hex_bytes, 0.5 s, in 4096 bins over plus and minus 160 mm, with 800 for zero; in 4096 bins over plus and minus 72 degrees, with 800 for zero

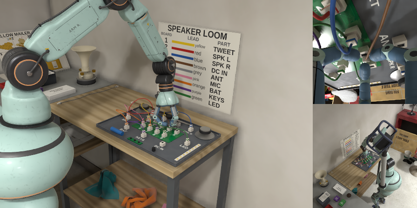R 66 575 1121, 11 97 -23, 99 -13 -5, 18, tips 0 -17 132, 14 8 133, -15 9 133. Base. Camera 603, 1 39 92, 100 -2 0

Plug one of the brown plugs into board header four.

7F2833831800800800E09800800800800800800800800800800800800
